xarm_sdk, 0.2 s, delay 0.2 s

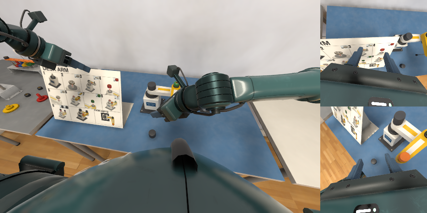R 353 50 230, 34 56 -76, 86 -52 1, 64. L 441 385 314, 60 -17 -78, -27 -96 0, 61. Base. Head 9 49. Camera 106 13 530, 64 10 -76, 16 -99 0
right.set_servo_cartesian([352.7, 50.4, 229.7, 179.5, -40.9, 59.2])
right.set_gripper_position(494)
left.set_servo_cartesian([441.2, 385.1, 314.3, -180.0, -38.4, -15.5])
left.set_gripper_position(474)
base.move(0.0, 0.0, 0.0)
head.move(9.2, 49.3)

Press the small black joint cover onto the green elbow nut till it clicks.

right.set_servo_cartesian([347.1, 65.4, 129.0, 179.5, -40.8, 66.2])
left.set_servo_cartesian([432.9, 404.9, 315.0, -180.1, -38.0, -15.7])
base.move(0.0, 0.1, 0.0)
